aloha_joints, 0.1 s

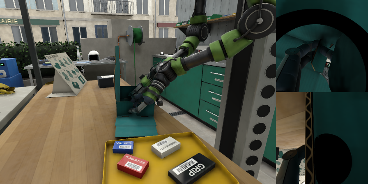R joints -34 -6 68 -66 -68 -8, 487 -129 32, 75 3 -66, -3 100 1, 5, tips 0 -11 144, 12 11 144, -12 10 146. L joints -31 -7 72 -54 -60 -9, 492 100 33, 74 -18 -65, 1 96 -27, 0, tips 0 3 143, 12 -12 149, -12 -11 147. Torso joints 808. Base. Camera 491 754 316, -5 -96 -29, -100 5 -2
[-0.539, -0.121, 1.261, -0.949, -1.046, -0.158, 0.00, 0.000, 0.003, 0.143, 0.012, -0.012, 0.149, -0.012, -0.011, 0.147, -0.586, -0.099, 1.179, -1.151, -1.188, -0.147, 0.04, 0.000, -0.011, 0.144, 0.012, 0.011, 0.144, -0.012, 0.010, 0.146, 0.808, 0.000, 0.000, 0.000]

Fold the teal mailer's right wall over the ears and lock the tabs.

[-0.537, -0.118, 1.255, -0.946, -1.044, -0.167, 0.00, 0.000, -0.003, 0.141, 0.012, 0.001, 0.143, -0.012, -0.003, 0.144, -0.627, -0.065, 1.030, -1.276, -1.207, 0.103, 0.00, 0.000, -0.005, 0.140, 0.012, 0.009, 0.144, -0.012, 0.003, 0.143, 0.807, 0.000, 0.000, 0.000]
